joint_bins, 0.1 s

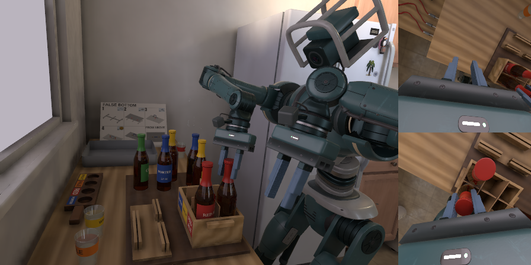R joints 106 12 -101 108 -91 68 58, 392 64 1018, 22 20 -95, 64 -77 -2, 30. L joints 98 78 -80 126 -95 93 59, 404 329 1084, 34 5 -94, 20 -98 1, 30. Torso joints 415. Base. Camera 670 688 1291, -28 -93 -23, -96 27 6

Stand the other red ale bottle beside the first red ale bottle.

128 128 128 127 128 128 128 3 128 128 128 128 128 128 128 71 128 128 128 128
